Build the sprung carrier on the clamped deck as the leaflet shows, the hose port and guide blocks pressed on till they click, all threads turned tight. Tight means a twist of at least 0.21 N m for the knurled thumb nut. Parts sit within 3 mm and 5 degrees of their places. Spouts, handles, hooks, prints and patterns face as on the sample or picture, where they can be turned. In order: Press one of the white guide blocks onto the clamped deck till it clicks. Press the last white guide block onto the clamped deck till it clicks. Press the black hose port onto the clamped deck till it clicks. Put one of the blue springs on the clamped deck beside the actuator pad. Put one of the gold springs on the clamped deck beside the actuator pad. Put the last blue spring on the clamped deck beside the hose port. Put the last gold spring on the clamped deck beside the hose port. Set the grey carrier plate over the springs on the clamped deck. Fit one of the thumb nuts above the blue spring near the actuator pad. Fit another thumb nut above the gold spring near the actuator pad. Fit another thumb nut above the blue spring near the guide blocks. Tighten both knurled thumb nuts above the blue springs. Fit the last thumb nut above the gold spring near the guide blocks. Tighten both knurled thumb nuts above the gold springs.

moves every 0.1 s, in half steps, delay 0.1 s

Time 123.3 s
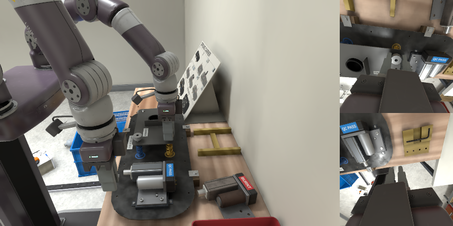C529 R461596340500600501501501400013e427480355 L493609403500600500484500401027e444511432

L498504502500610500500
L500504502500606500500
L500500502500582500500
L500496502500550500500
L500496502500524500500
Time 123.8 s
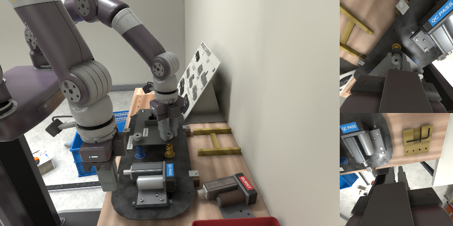C529 R461596340500600501501501400013e427480355 L493609403500600500414500449027e444512432

hold
L500496502500502500500
hold
hold
L500494502
hold
hold
L498498502
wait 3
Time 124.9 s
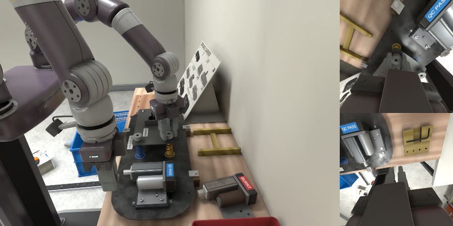C529 R462596340500600501501501400013e426479355 L493609403500600500411500455027e444511432

L498498502500500500514
hold
hold
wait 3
L497480512500492500500
L495464521500480500500
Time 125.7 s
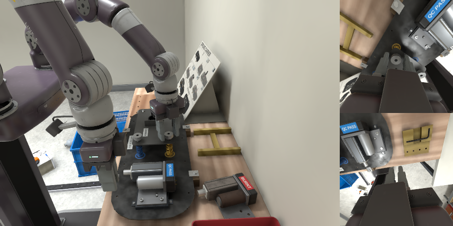C529 R462596340500600501501501400013e426479355 L493609403500600500411500455041e444511432

L491466537500472500500
L488476551500466500500
L487486558500462500500
L486490560500462500500
L486494560500462500500
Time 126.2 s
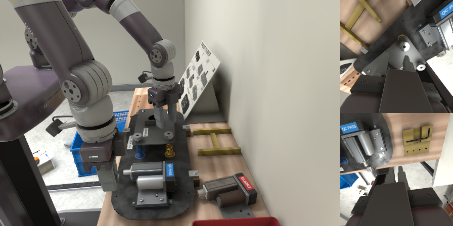C529 R461596340500600501501501400013e426479355 L492602412500600500423500436041e442502439

L489494559500462500500
L486496560502462502500
L486498560502464502500
L486498560500464500500
L489498559500462500500
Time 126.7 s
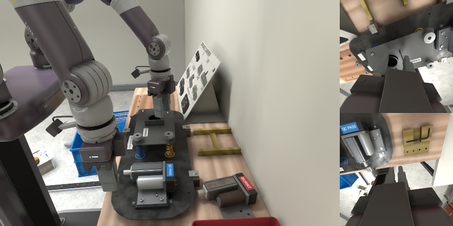C529 R462596340500600501501501400013e426480355 L488601428500600500451500413041e441496447

L486500560502462500500
L486498560502462500500
L487498558500464500500
L487500558500464500500
L489498559502462500500
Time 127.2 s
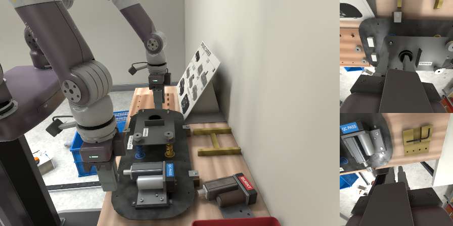C529 R462596340500600501501501400013e426480355 L485602445500600500488499401041e439492456

L486498560502462500500
L487498558500464500500
L487498558500464500500
L489498559502462500500
L487500558502462500500
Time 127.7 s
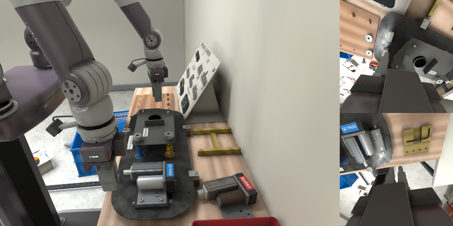C529 R462596340500600501501501400013e426480355 L482601461500600499523499403041e438489465

L487504558500464500500
L487506558500464500500
L487512557502462500500
L489518555502462498500
L490528551502464498500
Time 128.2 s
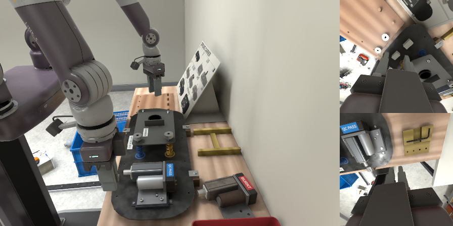C529 R461596340500600501501501400013e426480355 L479603477500600499556500417041e438489474

L490536545500462500500
L491544537500462500500
L494548527502464500500
L494550517502464500500
L495550511500466498500
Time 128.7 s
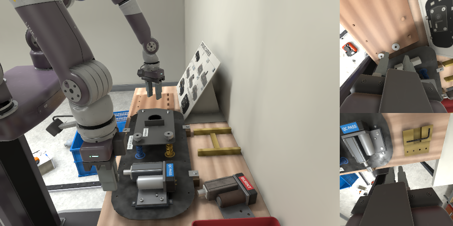C529 R462596340500600501501501400013e426480355 L477614488500600500581500442041e441497481

L497538505500476498500
L498524502500488498500
L498510500
L498502500
L498498500500500500500
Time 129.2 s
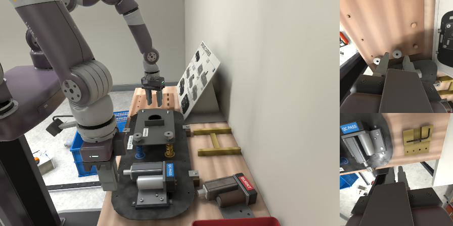C529 R462596340500600501501501400013e426479355 L476623490500600500591500458041e445504483

hold
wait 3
L498498498
hold
hold
hold
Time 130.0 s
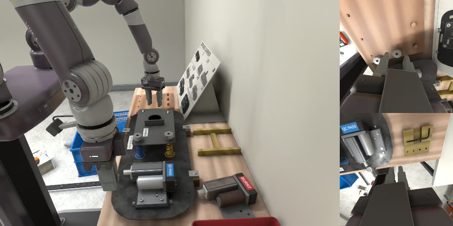C529 R462596340500600501501501400013e426479355 L476623489500600500591500458041e445504483

L500518498500490500500
L501536496500482500500
L500538498500486500500
L500532500
L498518500
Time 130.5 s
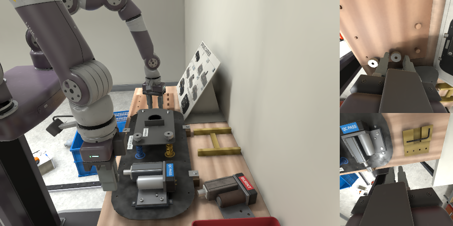C529 R462596340500600501501501400013e426480355 L477630489500600500594500466041e447509483

hold
hold
L498498502500500500460
hold
hold
hold
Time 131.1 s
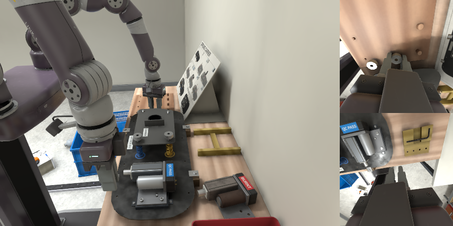C529 R461596340500600501501501400013e426479355 L477632489500600500594500466028e448511483

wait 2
R500498518500498500528 L498478500
R501498539500496500500 L498456500500502500500
R502498564500494500500 L501430496500504500500
R504498583500492500500 L502410490500504500500
R505498595500490500500 L505400479500504502500
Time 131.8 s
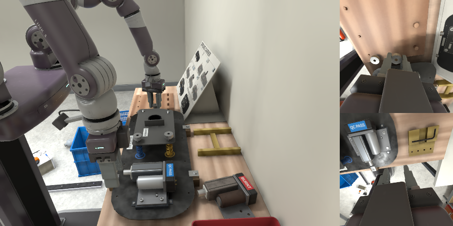C529 R462596348500600500504500400041e427479360 L477623488500600500594500465028e445504482

R506500600500490498500 L512402466500506502500
R507500602502490498500 L520412447500506500500
R507500602502490500500 L526428430500506500500
R507500602502488500500 L532456413
R507502602502488500500 L536478404498504502500
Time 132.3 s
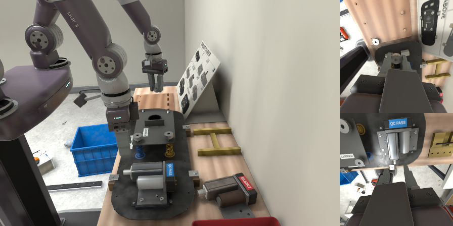C529 R464596375500600499513499401041e428478375 L482599477501600501592500461028e437488473

R506506598502490500500 L536492404498506500500
R505510587502492498500 L533500409498506500500
R503516568502492498500 L528506424498504500500
R502520552502494500500 L522510441498504498500
R500520529 L512512464
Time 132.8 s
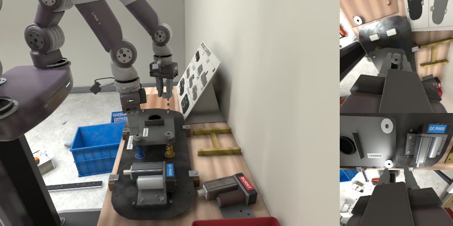C529 R466599398500600499522499402041e430481389 L491597454500600501590501457028e441492461

R500516510502498498500 L504514482
R498510502 L499508494
R498502502
hold
hold
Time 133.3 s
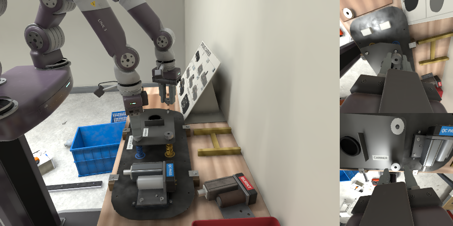C529 R466603402500600500523500403041e433484392 L493600448501600500590499456028e442495458

hold
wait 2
R500516502500500502500 L496514499
R501532504502500502500 L494530499500500502500
R502536502 L496536499
R500530500 L498530500
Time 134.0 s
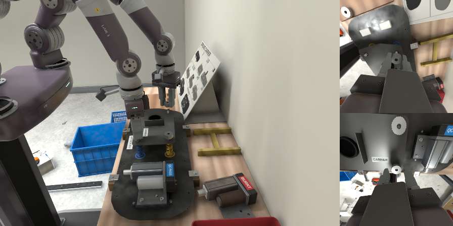C529 R467607403499600501523501403041e435487392 L492605448499600500590501456028e444497457

R498518500 L496520499
L496510499500500498500
L498504500
L498504500
hold
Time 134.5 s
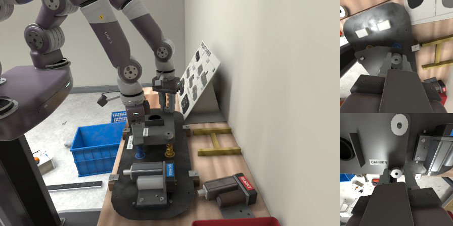C529 R467610403499600501523501403041e437490393 L492609448500600500590500456027e446500457

hold
R498498500500500500475
hold
hold
hold
R500498500500524500500 L498502500500524500500
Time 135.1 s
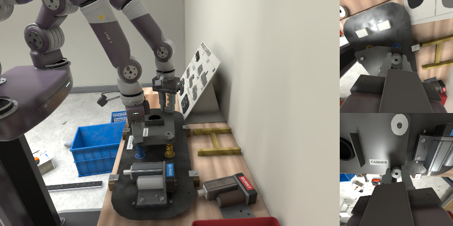C529 R467610403499600501523501403028e437490393 L492609448500600500590500456027e446500457

R500498500500568500500 L498504500500568500500
R498498500500598500500 L498504502500598500500
R498498500500606500500 L498504502500608500500
R498498500500606500500 L498504502500608500500
R498498500500608500500 L498504502500610500500
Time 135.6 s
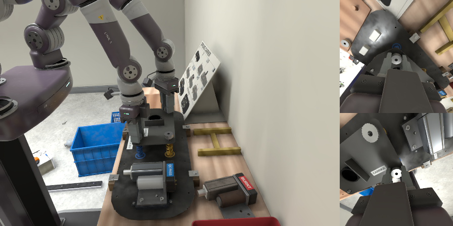C529 R467611403499600501461500408028e437490393 L492609448500600500547500412027e446500457

R500498500500610502500 L498504502500610500500
R500498500500608502500 L498504502500610500500
R500498502498608500500 L498504502500610500500
R500498502498608500500 L498504502500610500500
R500498502500608502500 L498504502500610500500
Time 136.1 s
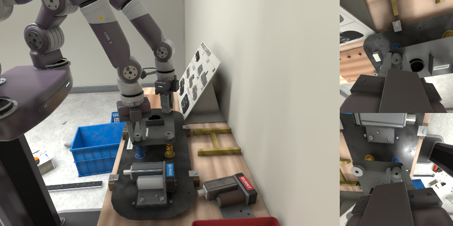C529 R467611403499600501403500474028e437490393 L492609449500600500459500409027e446500457

R500498502500608500500 L498504502500610500500
R500498502500608500500 L500504500500610500500
R500498500500608500500 L500504500500610500500
R500498500500584500500 L500504500500610500500
R500498500500540500500 L500504500500608500500
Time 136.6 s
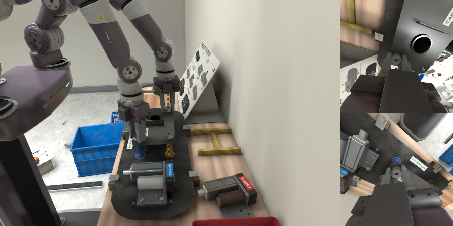C529 R467611403499600501435499576028e437490393 L492609449500600500400500498027e446500457

L498504500500610500500
R500498500500502500500 L498504500500610500500
L498504500500610500500
L498504500500608500500
L498502500500592500500
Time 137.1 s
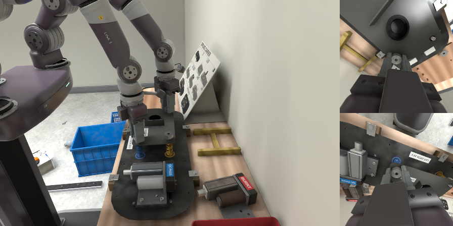C529 R467611403499600501450499587028e437490393 L493609449500600500446500584027e446501457

L498498500500564500500
L498496500500538500500
hold
hold
hold
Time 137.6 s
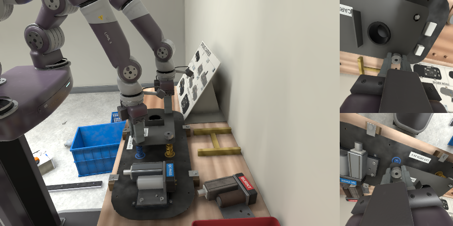C529 R467611403499600501450499587028e437490393 L493609448500600500495500600027e446500457

R498498500
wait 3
R498498500500500500513 L498496502500500500514
hold
hold
L498498500
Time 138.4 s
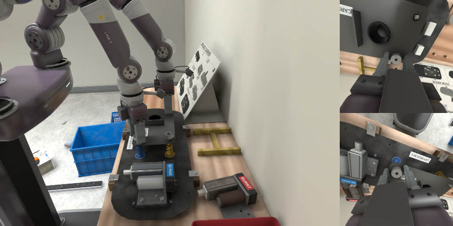C529 R467610403499600501450499587041e437490393 L493609449500600500495500600041e445500457

R498500500500482500500 L498498500500484500500
R500500500500440500500 L498500500500442500500
R500498500500404500500 L498500500500406500500
R498498502500392500500 L498498500500392500500
R498498502500390500500 L498498500500388500500
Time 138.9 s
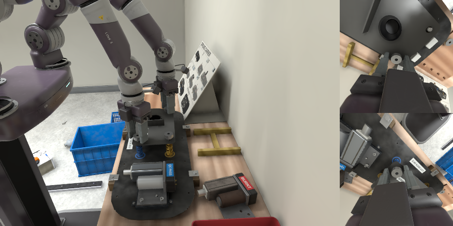C529 R467611403499600500414499552041e437490393 L493609449500600500448500586041e446500457

R498498500500390500500 L496498499500390500500
R498498500502390500500 L498500500500390500500
R498498500502390500500 L498500500500390500500
R500500500500390500500 L498498502500390500500
R500500500500390498500 L498498502500390500500
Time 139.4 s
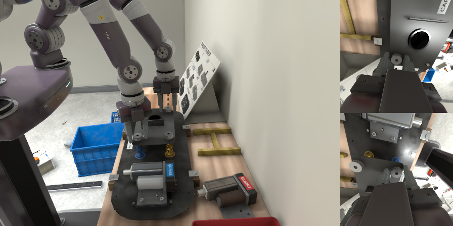C529 R467611403499600500412499452041e437490393 L493609448500600500400501499041e445500457

R498498500500390500500 L498498500500392500500
R498496500500390500500 L498498500500390500500
R498498500500390500500 L498498500500390500500
R498498500500392500500 L498500500500392500500
R498498502502390500500 L498500500500390500500
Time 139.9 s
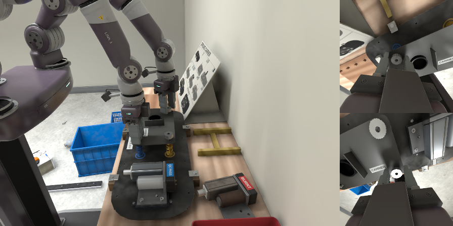C529 R467611403499600500496500400041e437490393 L493609449500600501450501413041e445500457

R498498502502390500500 L498498500500390500500
R498500500500390498500 L498498500500390500500
R498498500500390498500 L498498500500390500500
R498498500500390500500 L496498499498390500500
R498498500500390500500 L498498500498392500500
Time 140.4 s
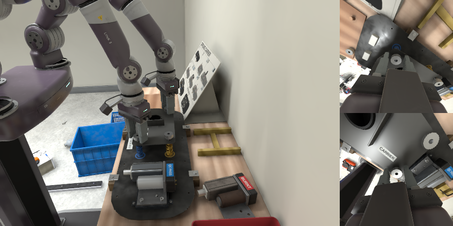C529 R467611403499600501584501446041e437490393 L493609448500600501549501413041e446501457

R498500500500390500500 L498498502500390500500
R498498500500390498500 L498500502500390500500
R498498500500390498500 L498500500500392500500
R498498500500390500500 L498498500500392500500
R498498500500392500500 L498498500500390500500
